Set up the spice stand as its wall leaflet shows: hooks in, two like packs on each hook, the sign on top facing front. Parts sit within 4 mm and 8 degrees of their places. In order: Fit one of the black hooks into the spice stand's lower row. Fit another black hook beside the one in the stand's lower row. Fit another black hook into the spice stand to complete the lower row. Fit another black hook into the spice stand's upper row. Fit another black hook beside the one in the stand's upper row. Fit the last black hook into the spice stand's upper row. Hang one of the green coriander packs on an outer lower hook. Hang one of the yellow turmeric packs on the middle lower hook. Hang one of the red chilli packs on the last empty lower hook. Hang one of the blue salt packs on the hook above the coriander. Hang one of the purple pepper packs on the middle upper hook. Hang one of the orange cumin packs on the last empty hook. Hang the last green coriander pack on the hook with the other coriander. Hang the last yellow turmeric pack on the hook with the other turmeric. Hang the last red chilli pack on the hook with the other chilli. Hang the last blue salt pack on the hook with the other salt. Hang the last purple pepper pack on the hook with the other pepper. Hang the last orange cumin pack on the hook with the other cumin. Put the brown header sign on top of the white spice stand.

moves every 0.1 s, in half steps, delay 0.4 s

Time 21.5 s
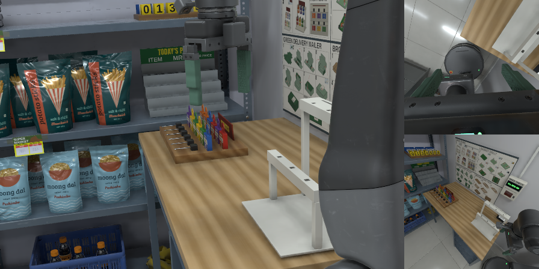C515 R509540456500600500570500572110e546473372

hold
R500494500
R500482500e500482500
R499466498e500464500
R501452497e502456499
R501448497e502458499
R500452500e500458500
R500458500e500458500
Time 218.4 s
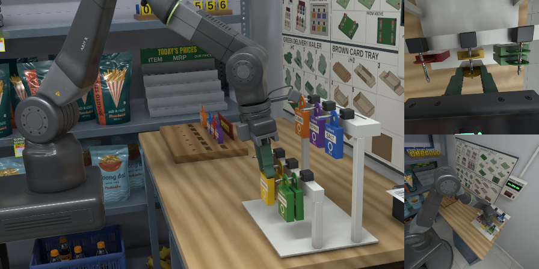C515 R534592504516599503518500402030e462473534

hold
hold
hold
R498498501500500500517
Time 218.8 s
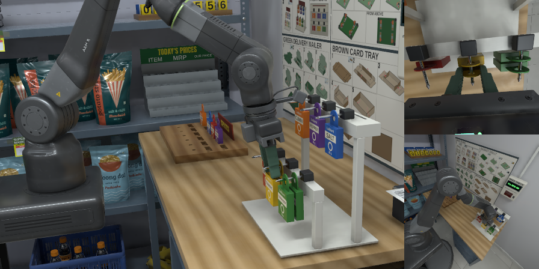C515 R536593504516599503518500402030e464474534

hold
hold
R496498502
hold
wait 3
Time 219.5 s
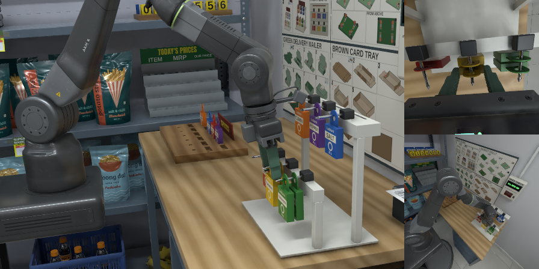C515 R536593504516599503518500402048e464474534

R496476502
R494456501
R491452504
R491458513
R489456538
R484454567
R480462591
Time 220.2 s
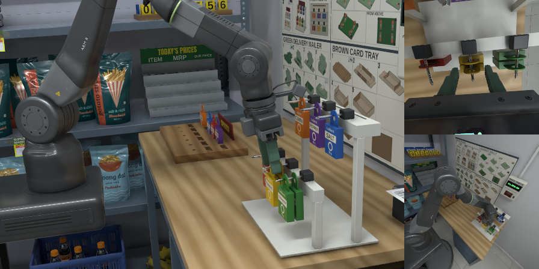C515 R536588504516599503518500402047e461472535

R479472602
R480480609
R479486611
R480490610500498500500
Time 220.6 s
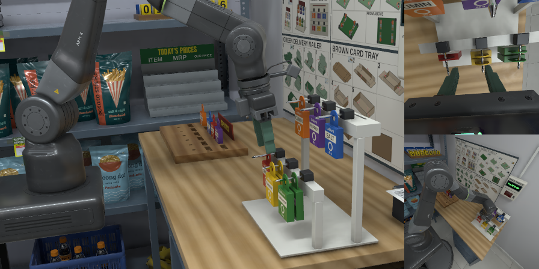C515 R534579512517599503518500402047e454468540

R480494610
R480496610
R480498610
R482500610
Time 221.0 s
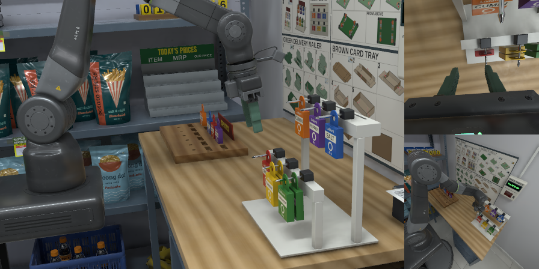C515 R530574535516599503518500402047e446463549

R482500610
R480502610
R480504610502498499500
R482506610
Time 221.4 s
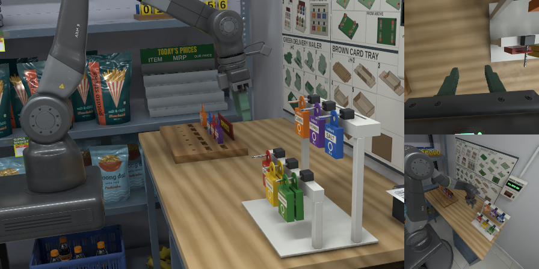C515 R526574560517599502519499402047e441462557

R484508609
R484508609
R482508610
R481510608
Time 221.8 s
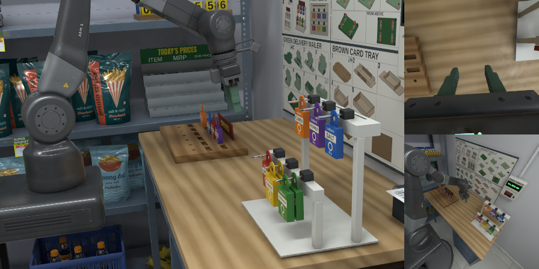C515 R522574584517599503519499402047e439462566

R481512608
R483514607
R483514607
R483516607
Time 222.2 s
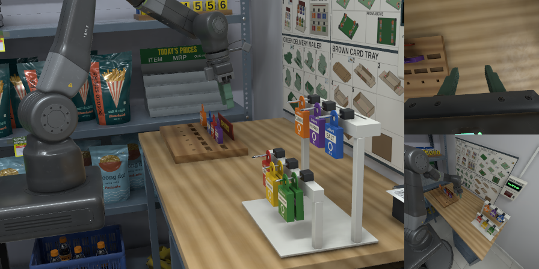C515 R518576608517599503519499402047e440465576

R483518607502498499500
R483522607
R482526605
R484532600
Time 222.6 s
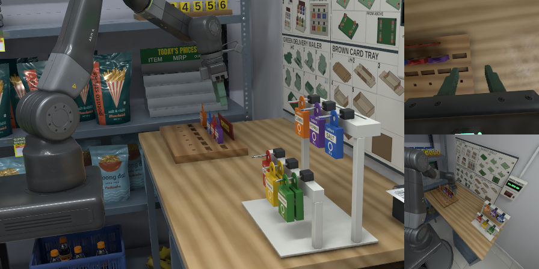C515 R515579632517599503519499402047e442470588

R485536593
R489538567
R492534539
R496518515
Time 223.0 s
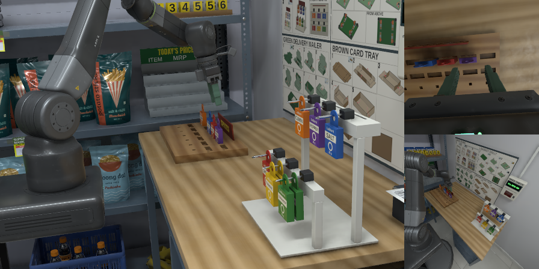C515 R511585656517599503520499402047e443478602

hold
hold
hold
hold
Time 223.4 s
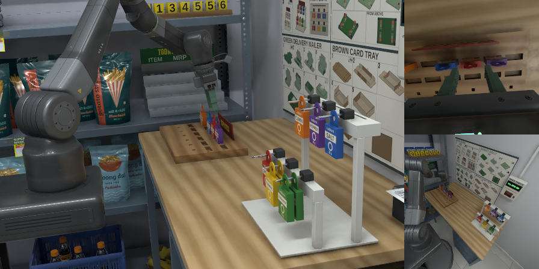C515 R509593672517598503520500402047e445486613

R498498496
R499498494
hold
hold
hold
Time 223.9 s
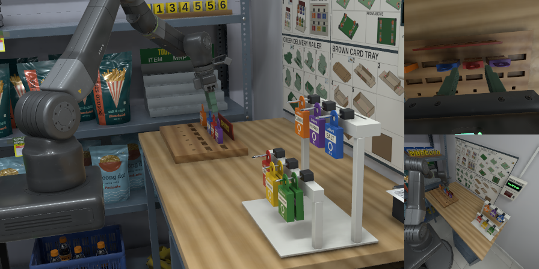C515 R509594673517598503520500402047e445487614

R499510498
R498524496
R498536496
R499538498
R499532498
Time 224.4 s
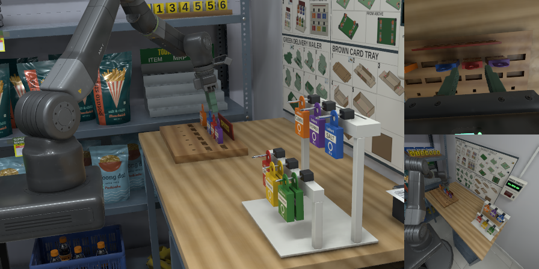C515 R509594672517598504520500402047e445487614

R498522496
R498510496
hold
hold
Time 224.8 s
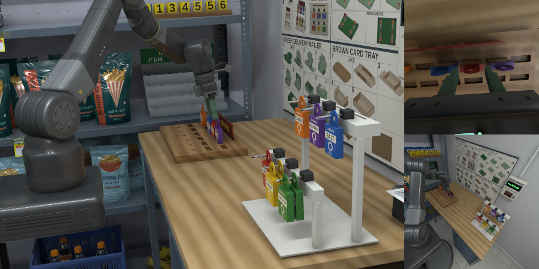C515 R509601672517598503520500402047e446490616

R499498498500500500460
R499498498500500500460
R499498498500500500460
hold
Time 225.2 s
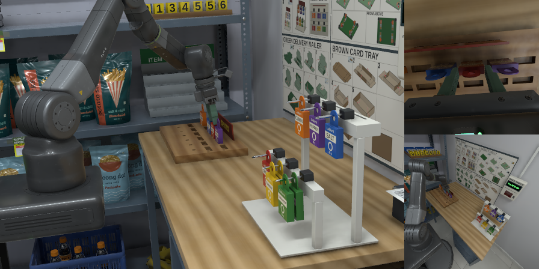C515 R509604672517598504520500402047e447491617

R497498499500500500466
hold
hold
R498498496
hold
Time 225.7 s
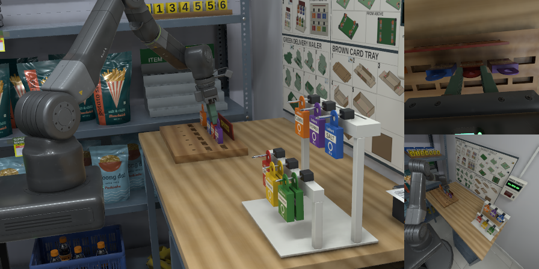C515 R509604672517598503520500402031e447491617

hold
hold
R499498498
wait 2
R499480498
R499458498
R499436498
R498422496
R498412490
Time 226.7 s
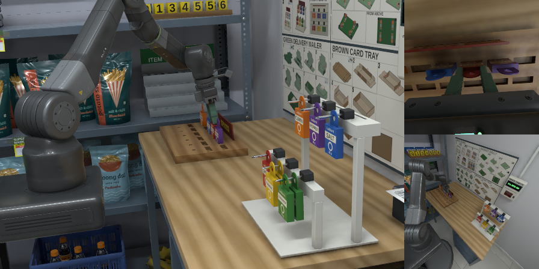C515 R509604672517599503520500402030e447491617

R496410478
R497422451
R498442424500502500500
R499462406
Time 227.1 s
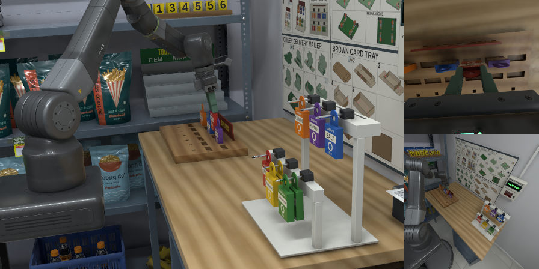C515 R509592672517598504520500402030e445486613

R499476397
R497486393
R499494393
R499500393
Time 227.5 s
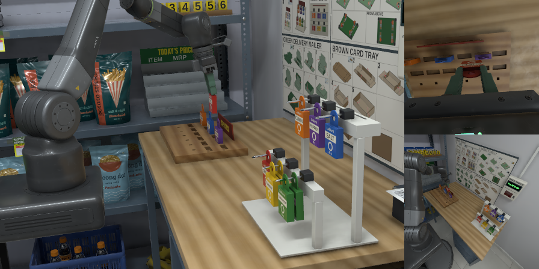C515 R509576662517598504520500402030e440476602

R499502393
R499504393
R499506393
R501508392
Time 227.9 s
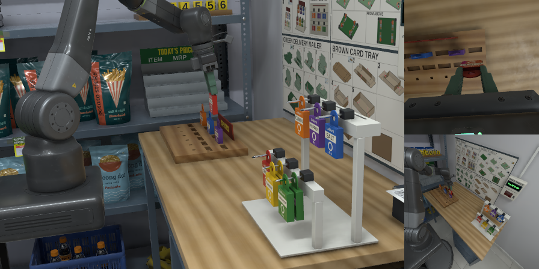C515 R509573640517598504520500402030e437468588

R502510394
R502514394
R502514394
R502514395
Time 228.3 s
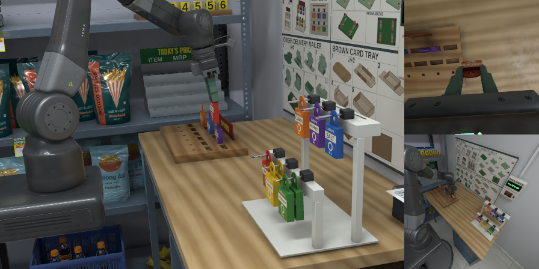C515 R509574616517598504520500402030e434463576

R502516395499502498500
R502518395
R505518396
R508518397
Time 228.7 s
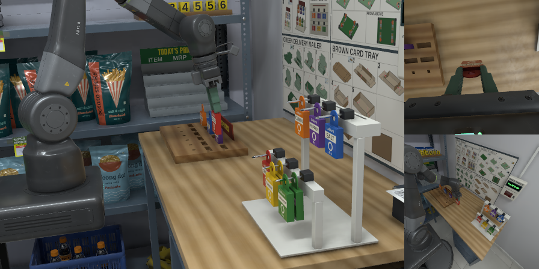C515 R510577593517598504520501402030e433460567

R507520396
R510520396
R512522397
R515522398
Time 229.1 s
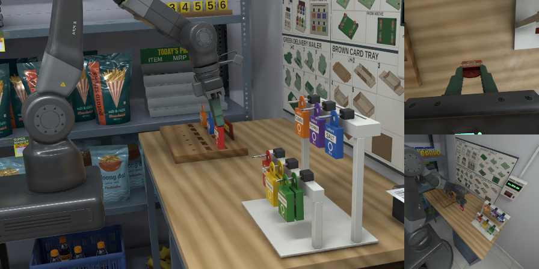C515 R511581570518598504519501402030e434460560

R518522399
R524522403498502501500
R531522411
R534516436
